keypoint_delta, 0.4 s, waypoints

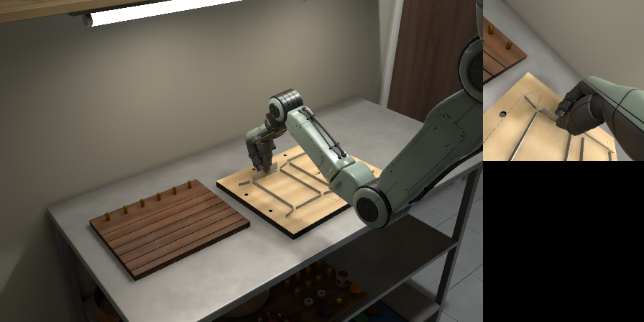R 62 747 1249, 16 99 3, -56 7 82, 0, tips 19 47 148, 30 62 150, 8 65 150, -13 52 68. Camera 798, 0 50 86, 100 1 0

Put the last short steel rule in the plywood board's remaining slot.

R517506498470504500468502498t502511496i499494498m500496498r500500500
